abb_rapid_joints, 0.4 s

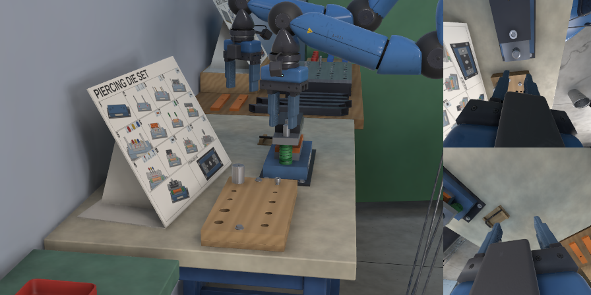R joints 3 28 75 0 -103 -55, 599 -241 157, 0 0 -100, 78 -62 0, 70. L joints -12 13 95 -1 -108 -103, 504 124 147, 0 1 -100, -90 43 0, 34. Torso joints 835. Base. Camera 579 1573 513, 4 -96 -28, -100 -4 -1
T_ROB_R: MoveAbsJ [2.9,27.8,75.1,0.3,-102.9,-54.5], vmax, fine, tool0;
T_ROB_R: g_MoveTo 70.0;
T_ROB_L: MoveAbsJ [-12.4,13.4,95.0,-0.5,-108.3,-103.2], vmax, fine, tool0;
T_ROB_L: g_MoveTo 33.8;
Set_torso [835.1];
Set_base [0.0,0.0,0.0];

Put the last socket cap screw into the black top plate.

T_ROB_R: MoveAbsJ [2.8,27.9,75.1,0.2,-102.9,-54.4], vmax, fine, tool0;
T_ROB_L: MoveAbsJ [-6.4,13.0,91.9,-0.4,-105.1,-66.4], vmax, fine, tool0;
Set_base [-0.1,0.0,0.0];
